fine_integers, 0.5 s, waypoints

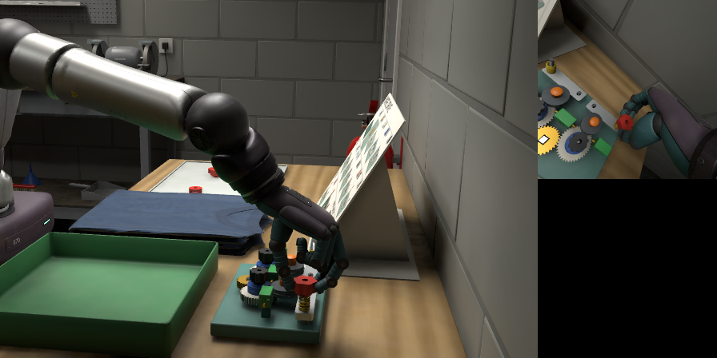R 694 -297 83, -1 0 -100, 99 13 0, 23, tips 13 28 124, 24 64 125, 7 67 125, -10 41 59, -21 40 54. Base. Camera 733 -1094 412, -11 97 -24, 99 11 2
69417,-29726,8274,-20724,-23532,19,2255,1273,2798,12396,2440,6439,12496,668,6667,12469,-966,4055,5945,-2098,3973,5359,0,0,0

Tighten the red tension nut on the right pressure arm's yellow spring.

69365,-29692,8272,-26328,-17059,2,656,1980,5143,11580,2165,5237,12144,555,5569,12070,-1060,4244,5645,-2098,4073,5159,6,3,-2
